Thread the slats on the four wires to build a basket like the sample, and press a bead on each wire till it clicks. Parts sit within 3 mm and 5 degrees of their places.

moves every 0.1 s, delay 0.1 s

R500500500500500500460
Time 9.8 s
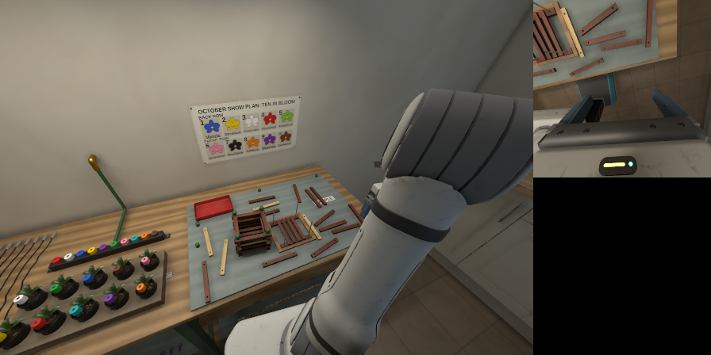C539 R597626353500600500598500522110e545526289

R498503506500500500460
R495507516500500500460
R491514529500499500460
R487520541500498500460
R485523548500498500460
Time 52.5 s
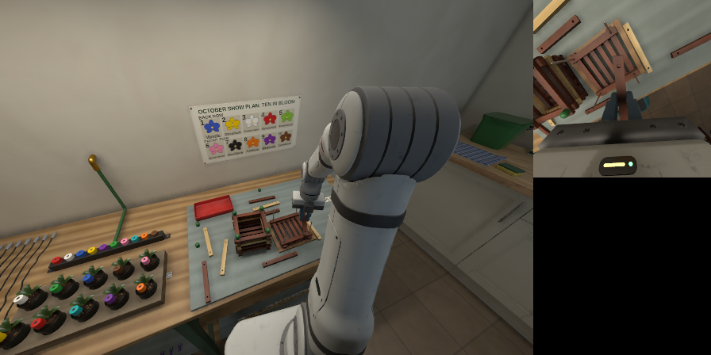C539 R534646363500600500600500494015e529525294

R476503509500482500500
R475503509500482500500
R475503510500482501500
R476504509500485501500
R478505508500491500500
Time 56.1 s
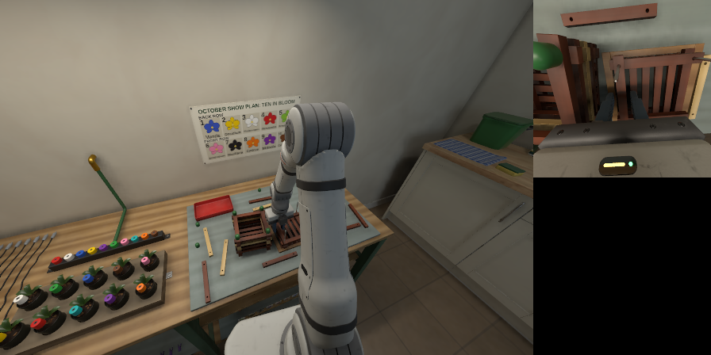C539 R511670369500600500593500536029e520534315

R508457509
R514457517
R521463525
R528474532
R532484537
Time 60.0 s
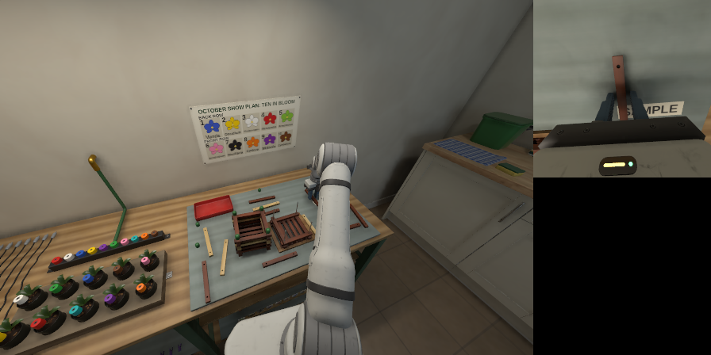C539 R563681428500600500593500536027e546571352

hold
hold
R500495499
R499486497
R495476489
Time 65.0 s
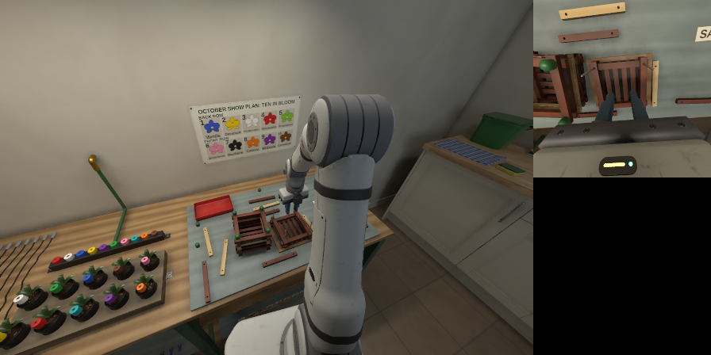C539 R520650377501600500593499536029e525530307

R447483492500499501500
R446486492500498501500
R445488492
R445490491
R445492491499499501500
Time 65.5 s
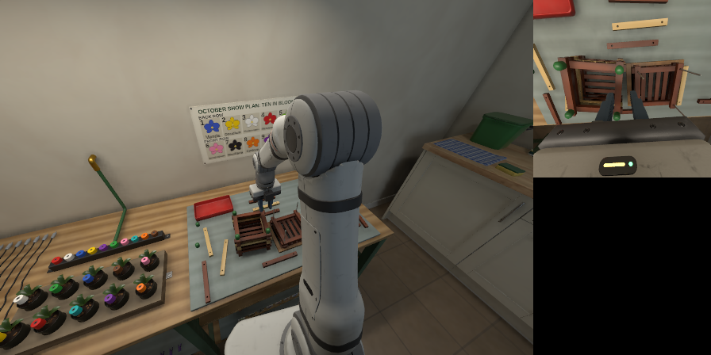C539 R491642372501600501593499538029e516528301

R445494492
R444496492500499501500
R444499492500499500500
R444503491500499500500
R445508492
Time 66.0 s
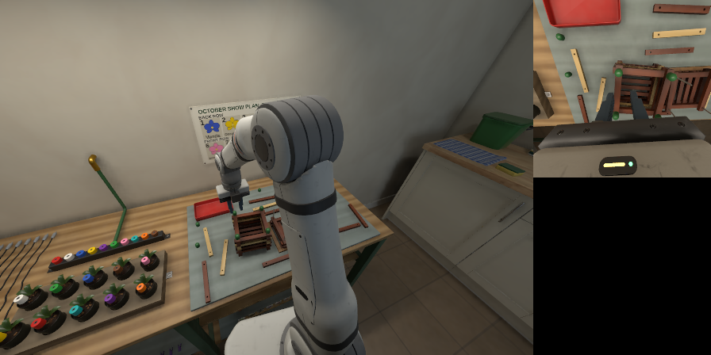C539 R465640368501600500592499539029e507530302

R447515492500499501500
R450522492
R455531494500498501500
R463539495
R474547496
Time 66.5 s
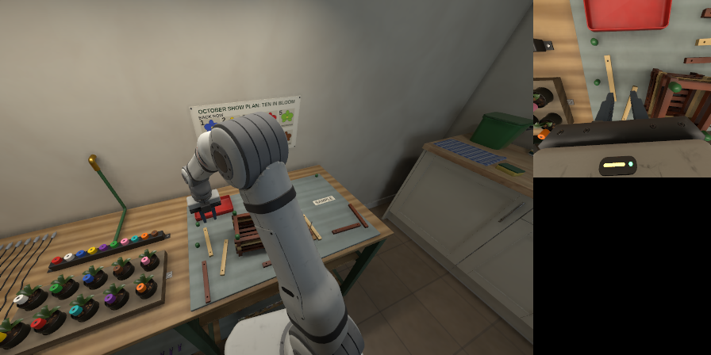C539 R437654364501600500591499542029e488540310

R483549497
R491541499
R496528499
R500514499
R501505500
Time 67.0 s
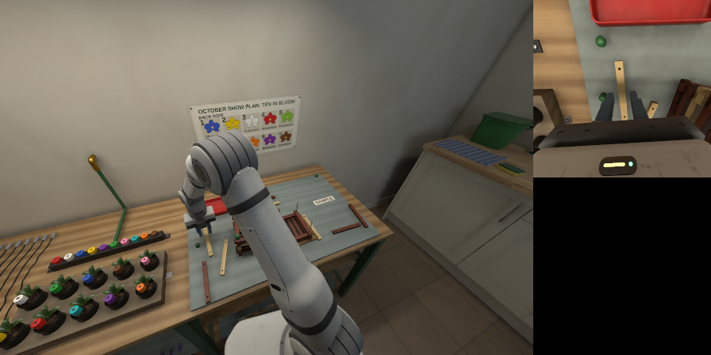C539 R432672363500600500591500542029e479548316

hold
hold
R500506499
R499512499
R499517499
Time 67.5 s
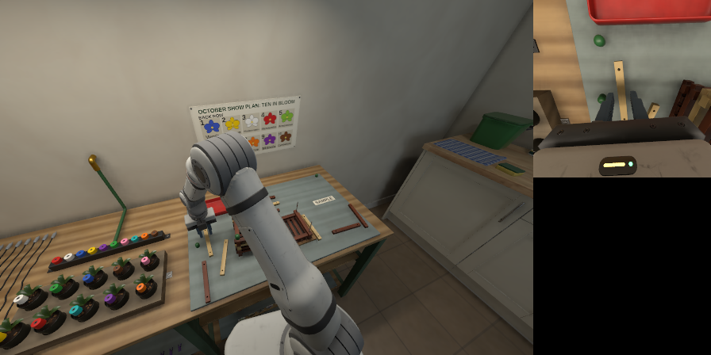C539 R432675363500600500591500542029e478550317

R499518500
R501515500
R500510500
hold
hold
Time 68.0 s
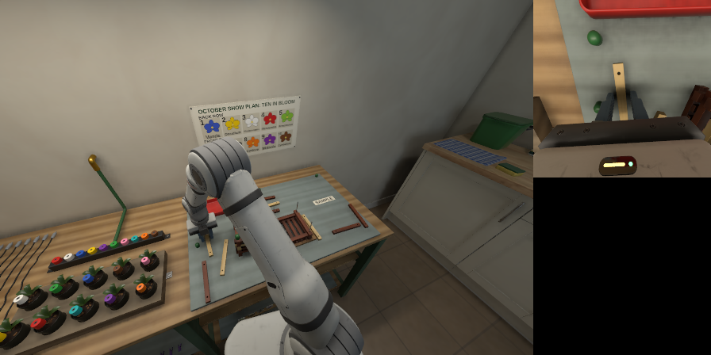C539 R432681363500600500591500542029e476553319

R500500500
hold
R500500500500499500471
hold
R500499500500500500500
hold
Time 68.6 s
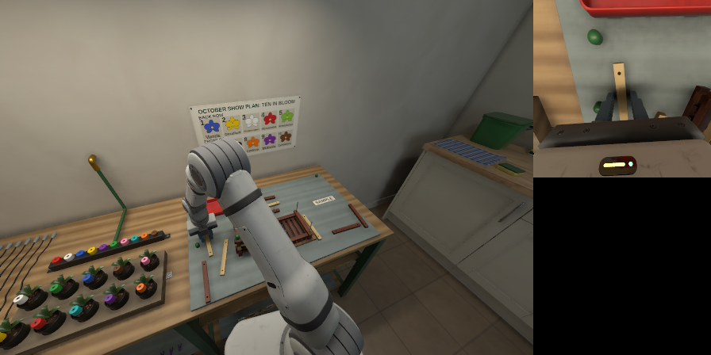C539 R432681363500600500591500542024e476553320

hold
hold
R500498500
R500489500
R501477500500499500500
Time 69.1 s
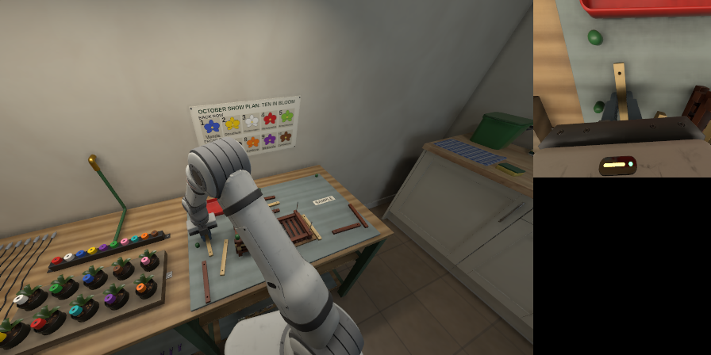C539 R432680363500600500591500542015e477552319

R503462500500494500500
R505451500500489500500
R509448500500485500500
R514451499500482500500
R521456499500481499500
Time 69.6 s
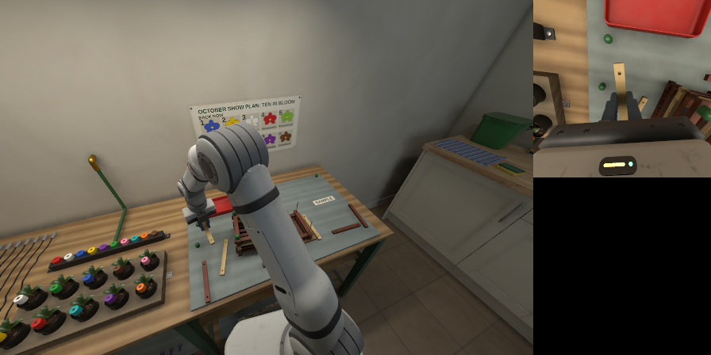C539 R436656363499600500580500560015e487541310

R527459500500481499500
R535467500499481500500
R541475500499481500500
R546483499500480499500
R548489499501480499500
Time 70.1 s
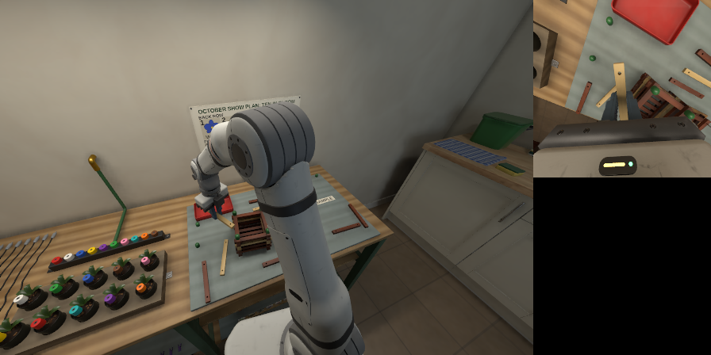C539 R455640363500600500554500584015e502531301

R550493499500481500500
R550494500500481500500
R550495500500480499500
R550496499500480499500
R550497499500481499500
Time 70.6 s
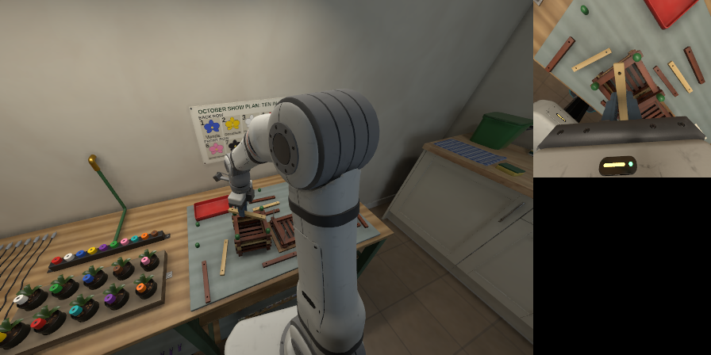C539 R478637363499600500524500597015e513527295

R550498500500481499500
R550500500500480499500
R550501500501480499500
R550504499501481500500
R549507499500481500500
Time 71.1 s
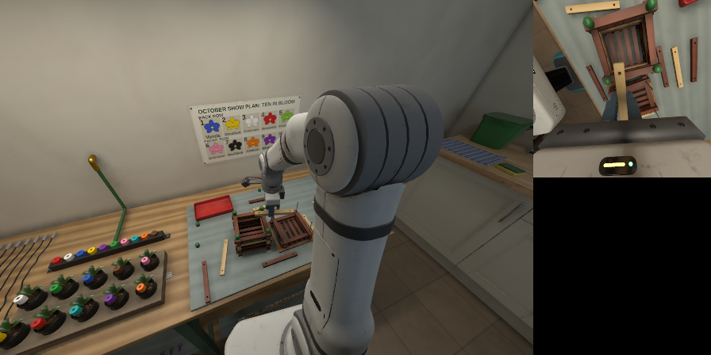C539 R508638362499600500486500599015e523524288

R548515500500483499500
R544522500500486499500
R530525500500491499500
R515522500500496499500
R505514501
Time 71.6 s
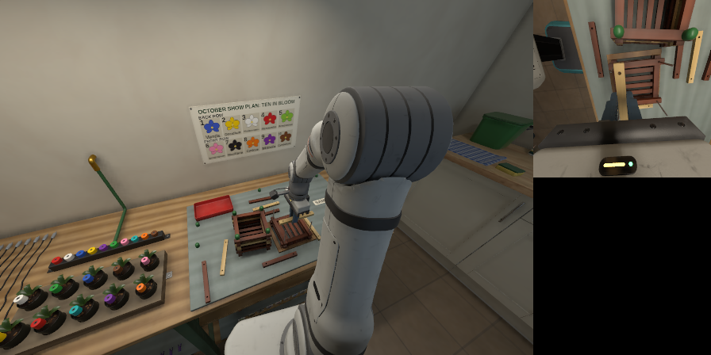C539 R526648362500600500465500594015e527525294

hold
hold
hold
R502501492500499500500
R505502486500498500500
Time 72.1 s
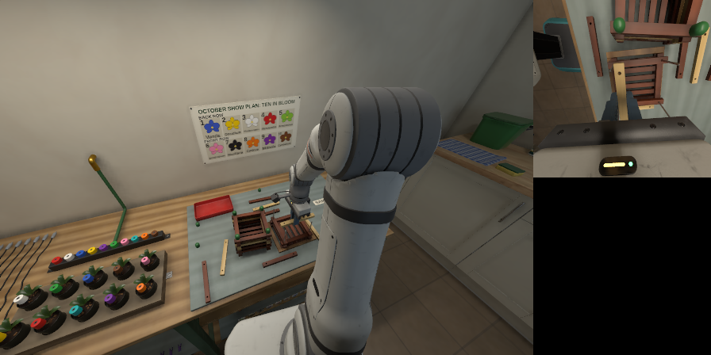C539 R527649361500600500464500593015e527526294

R504503489
R501504496
R500507501
R500509500
R500514499
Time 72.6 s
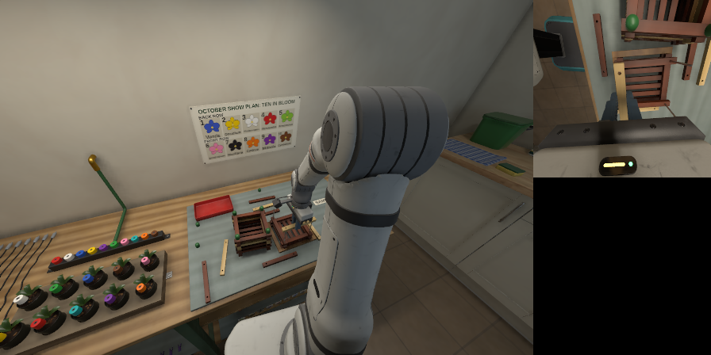C539 R528652358500600500464500593015e527526295

R500521500
R500529501
R500533500
R500529500
R500521500
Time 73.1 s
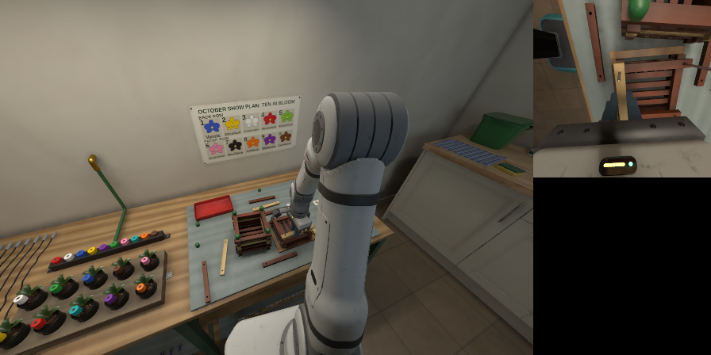C539 R528667358500600500463500593015e528530307

R500510499
R500503499
hold
hold
R500500500500500500514
hold
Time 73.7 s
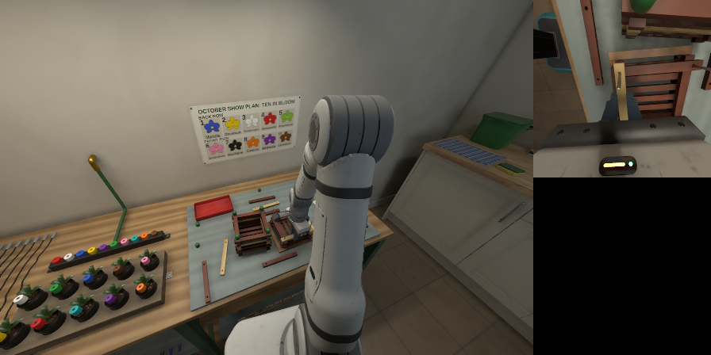C539 R528669358500600500463500593015e528531310

hold
hold
hold
hold
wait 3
R500493500
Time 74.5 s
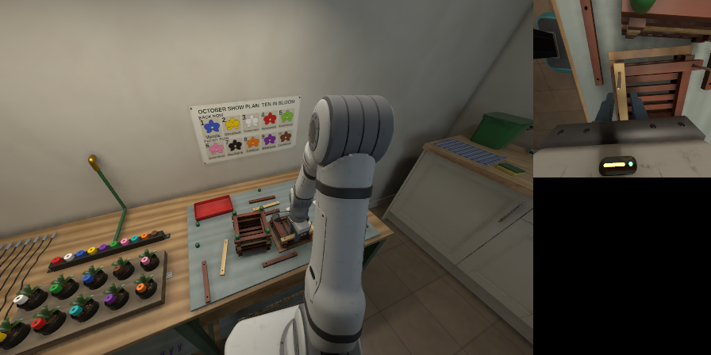C539 R528669358500600500463500593029e528531310

R500482501
R497468506
R492458513
R485458524
R478466534
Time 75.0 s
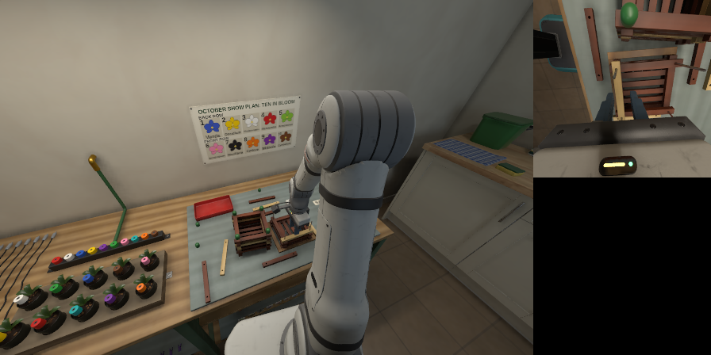C539 R525655362500600500463500593029e526527300

R474475542
R472483546
R471489547
R470494548
R470500547
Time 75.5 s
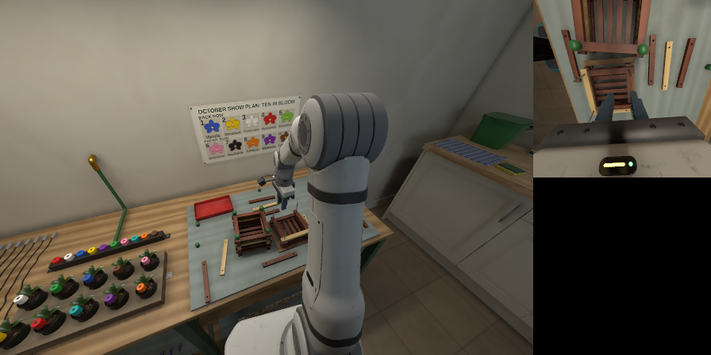C539 R511644385500600500463500593029e521532312

R470509546
R473521542
R477533537
R483542528
R489548518
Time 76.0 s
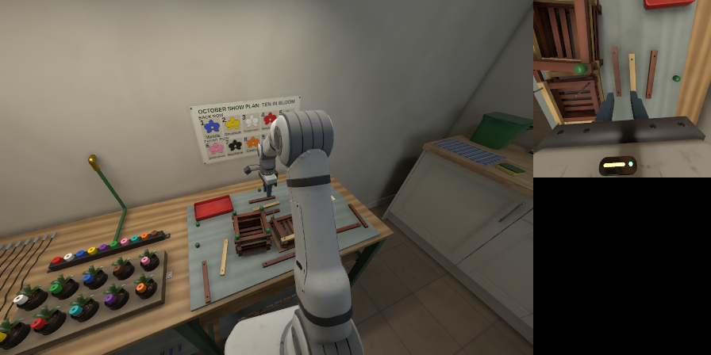C539 R497654407500600499463501593029e513547332

R494545509
R498535504
R500520501
hold
R500501499
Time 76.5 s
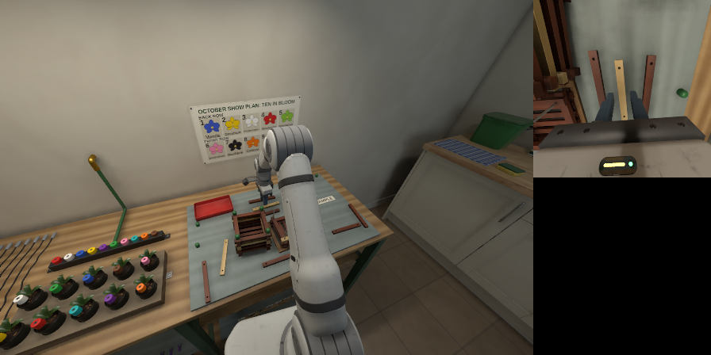C539 R495672410500600500464500593029e511555340

hold
R500500500500501500500
R500504500500500500500
R500510499
R500516499
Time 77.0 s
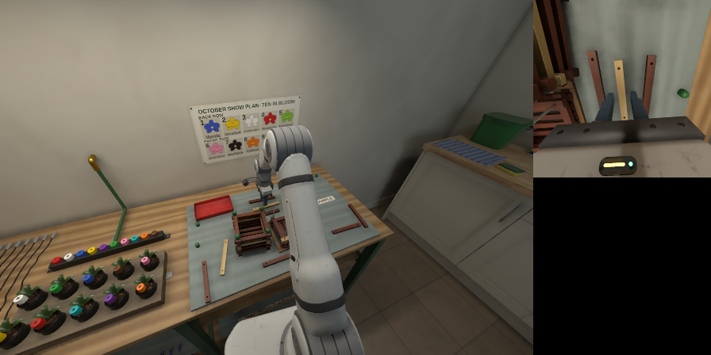C539 R495673410500600500464500593029e511555341

R500518500
R500516500
R500512500
R500507500
hold
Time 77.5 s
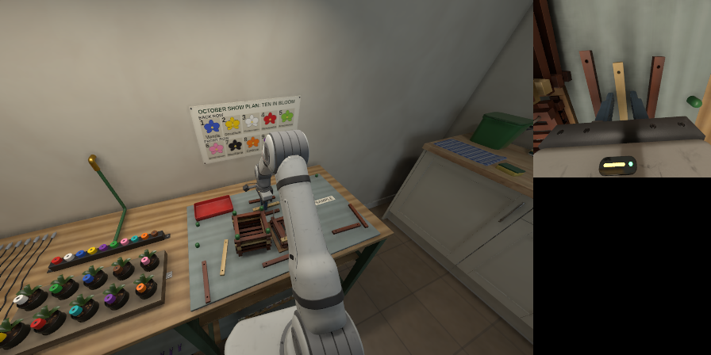C539 R495681410500600500464500593029e510559344

hold
R500499500500500500471
hold
hold
R500500499
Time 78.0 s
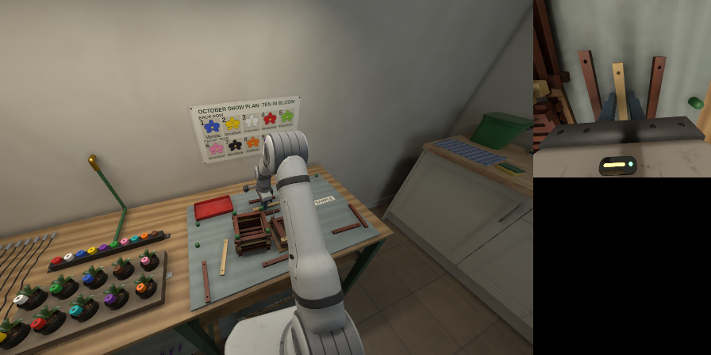C539 R495681410500600500463500593016e510559344

hold
hold
hold
R500494500
R500485500
R501472499
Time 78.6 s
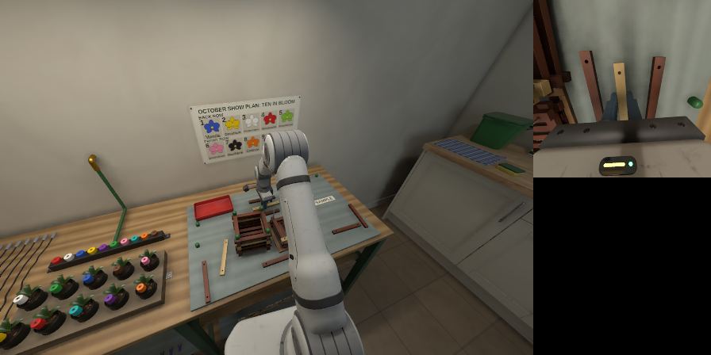C539 R495679410500600500464500593015e510558343

R502460498
R505453496
R507451493
R512453489
R516456484
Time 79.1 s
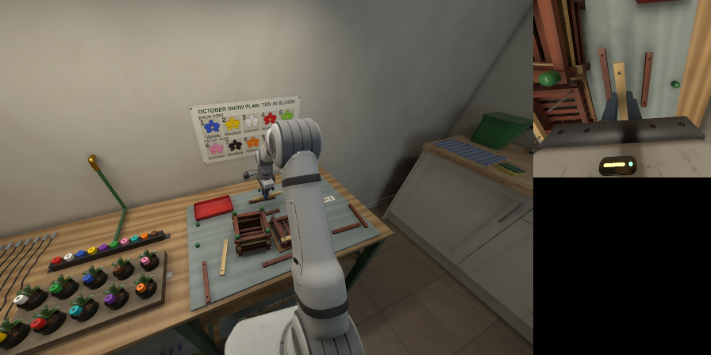C539 R497658408500600500463500593015e513548334

R522462478500501500500
R528469473
R530478471
R530485472
R523498478
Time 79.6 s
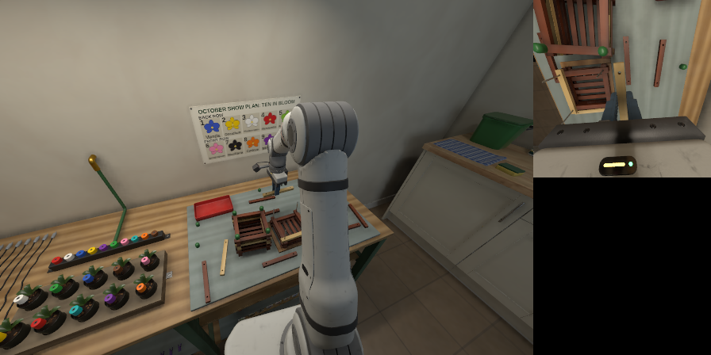C539 R512641394500600501464499593015e522534315

R515512486
R507521494
R502522498
R500515499
hold
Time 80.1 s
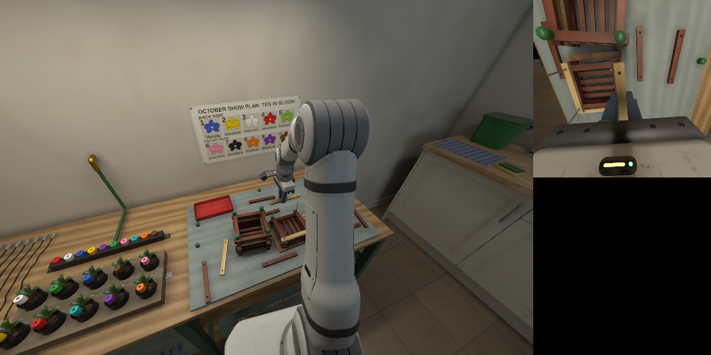C539 R516649390500600500464500593015e523534316

R500501500
hold
hold
R501500495
R504501488
R504502488
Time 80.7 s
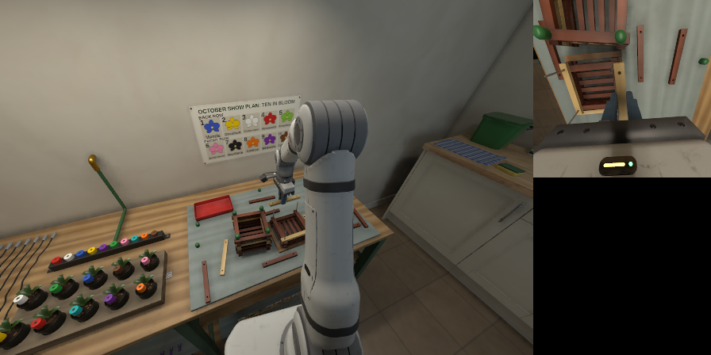C539 R516650389500600500464500593015e523534314

R503504494
R501506499
R500508500
R500512500
R500518500
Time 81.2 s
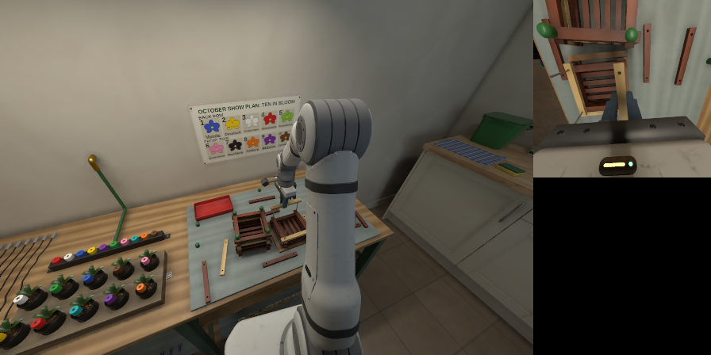C539 R517653386500600500464500593015e523534316

R500525500
R500532500
R500531500
R500525500
R500515499
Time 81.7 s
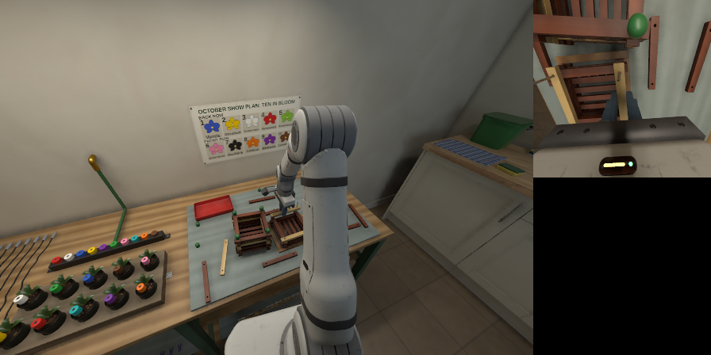C539 R517667386500600500464500593015e523540325

hold
hold
R500500500500500500540
R500500500500500500540
R500500500500500500540
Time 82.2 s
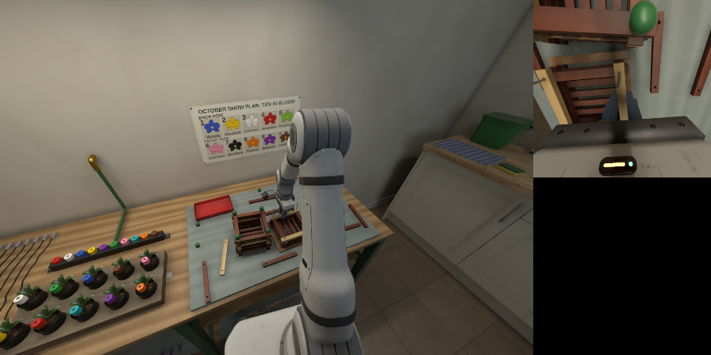C539 R517669386500600500464500593020e523540326

R500500500500500500540
R500500500500500500537
hold
hold
hold
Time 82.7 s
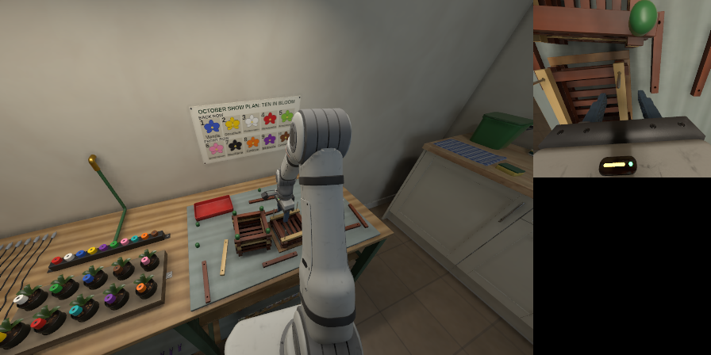C539 R517670386500600500464500593065e523540326

hold
hold
R500497500
R500488499
R498477499500502500500
R494467496500508500500
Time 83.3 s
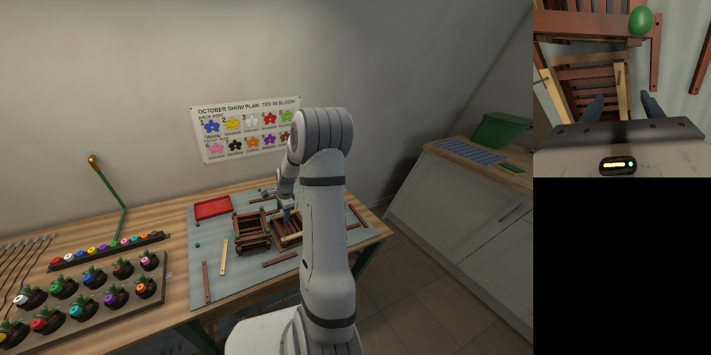C539 R517665386500600500465500594066e523538322

R490464493500514500500
R486468491500518500500
R483475489500519500500
R481480488499519500500
R479482486499519500500
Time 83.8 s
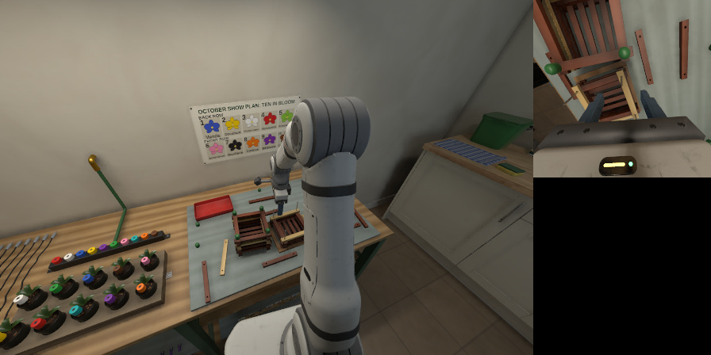C539 R509649381500600500495500600066e521531310

R477485485500519500500
R476488484500519500500
R475490484500519501500
R475492484500519501500
R475493484500519500500
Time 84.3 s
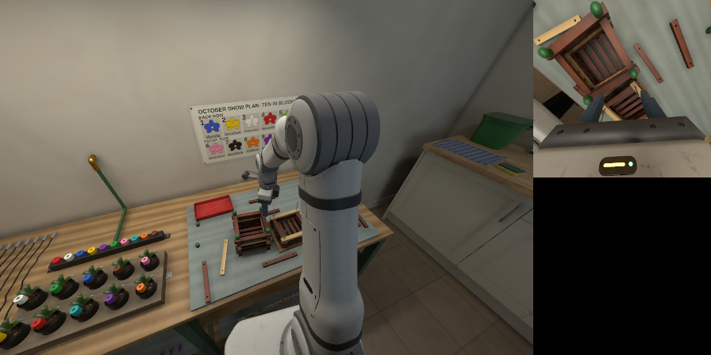C539 R497643373500600501530499595066e518528301

R474494483499519500500
R474495483499519500500
R474496483500519501500
R474497483500518501500
R474497483500519500500
